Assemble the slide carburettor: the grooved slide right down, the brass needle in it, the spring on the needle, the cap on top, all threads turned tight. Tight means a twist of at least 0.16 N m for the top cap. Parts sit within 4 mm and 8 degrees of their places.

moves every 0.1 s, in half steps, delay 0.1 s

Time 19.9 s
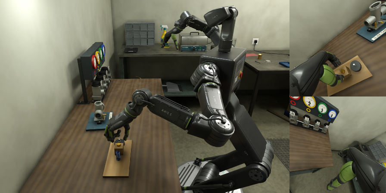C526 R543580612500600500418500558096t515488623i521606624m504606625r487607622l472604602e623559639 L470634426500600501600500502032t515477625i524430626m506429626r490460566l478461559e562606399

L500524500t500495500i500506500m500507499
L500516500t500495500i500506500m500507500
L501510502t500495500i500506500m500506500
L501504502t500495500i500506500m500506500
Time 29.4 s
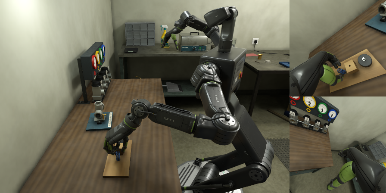C526 R543580612500600500418500558096t515488623i521606624m504606625r487607622l472604602e623559639 L469641416501600501599499510024t515474624i524434625m506435625r490460566l479461560e566603398

L500500500i500505500m500505500
Lt500496500i500505500m500505500e499508502
Lt499496500i500505500m500505500
Lt499496500i500505500m500505500
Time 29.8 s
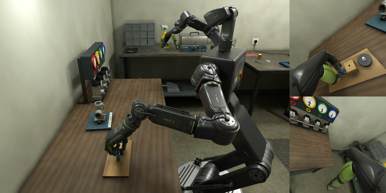C526 R543580612500600500418500558096t515488623i521606624m504606625r487607622l472604602e623559639 L469642416500600501599500510014t516470624i524440625m506441625r490460566l479461560e566604398

Lt500501500i500505500m500501500
Lt500498499i500501499m500501499
Lt501492498i499502499m500503498r500500499l500500499
Lt501489497i499502499m500504498r500500497l501500497
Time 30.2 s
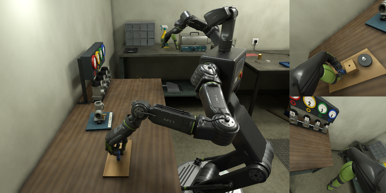C526 R543580612500600500418500558096t515488623i521606624m504606625r487607622l472604602e623559639 L469642416500600501599499510011t515470625i524444626m506444625r490460566l479461560e566604398

Lt501492498m500503499
L501494502r500500497l501499497
L501478502r500500497l501500497
L501456504r500500497l500500498
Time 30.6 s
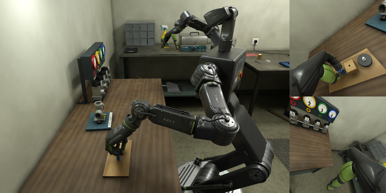C526 R543580612500600500418500558096t515488623i521606624m504606625r487607622l472604602e623559639 L469641416500600501599499510009t515467624i524443626m506443625r490460563l479461557e566604398

L497434510r500500497l500500498
L490422524e470484497
L474428557e441482501
L460438588m500504498r500499499l500499499e421476505
